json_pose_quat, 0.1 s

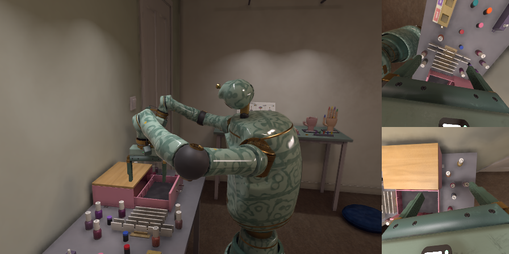R 558 -316 268, 38 4 -92, 9 -100 -1, 110. L 478 226 260, 0 0 -100, 100 2 0, 110. Base. Camera 291 1078 661, 4 -97 -23, -100 -4 1
{"right": {"position": [0.558, -0.316, 0.268], "rotation": [0.012, -0.980, -0.042, -0.196], "gripper": 0.110}, "left": {"position": [0.478, 0.226, 0.260], "rotation": [0.003, -0.702, -0.713, 0.000], "gripper": 0.110}, "base": [0.000, 0.000, 0.000]}

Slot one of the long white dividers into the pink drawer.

{"right": {"position": [0.558, -0.316, 0.267], "rotation": [0.012, -0.980, -0.042, -0.195]}, "base": [0.018, -0.003, -0.066]}
